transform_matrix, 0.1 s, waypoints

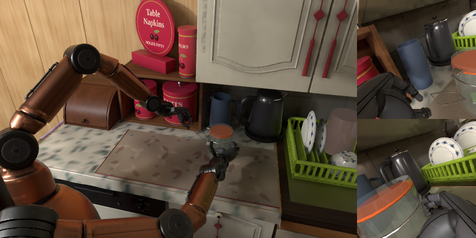R 733 90 72, 31 92 -25, 95 -32 0, 80, tips -4 -11 99, 18 82 104, 3 82 104, -12 81 102. L 655 227 125, 33 -39 -86, -88 -45 -14, 7, tips 12 -25 105, 13 -52 105, 5 -37 62, -8 -34 56. Camera 133 -594 741, 42 74 -52, 87 -50 -1
right matrix: 0.084 0.947 0.310 0.733 0.234 -0.321 0.918 0.090 0.969 -0.005 -0.248 0.072; gripper: 0.080; thumb: -0.004 -0.011 0.099; index: 0.018 0.082 0.104; middle: 0.003 0.082 0.104; ring: -0.012 0.081 0.102
left matrix: 0.328 -0.884 0.333 0.655 -0.806 -0.446 -0.390 0.227 0.494 -0.141 -0.858 0.125; gripper: 0.007; thumb: 0.012 -0.025 0.105; index: 0.013 -0.052 0.105; middle: 0.005 -0.037 0.062; ring: -0.008 -0.034 0.056

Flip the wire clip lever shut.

right matrix: 0.082 0.950 0.302 0.733 0.249 -0.313 0.916 0.091 0.965 0.000 -0.262 0.070; gripper: 0.066; thumb: -0.007 0.005 0.100; index: 0.018 0.072 0.105; middle: 0.002 0.072 0.103; ring: -0.011 0.071 0.102
left matrix: 0.385 -0.847 0.366 0.663 -0.624 -0.531 -0.573 0.218 0.680 -0.007 -0.733 0.090; thumb: 0.013 -0.025 0.104; index: 0.013 -0.053 0.105; middle: 0.006 -0.037 0.062; ring: -0.008 -0.034 0.055
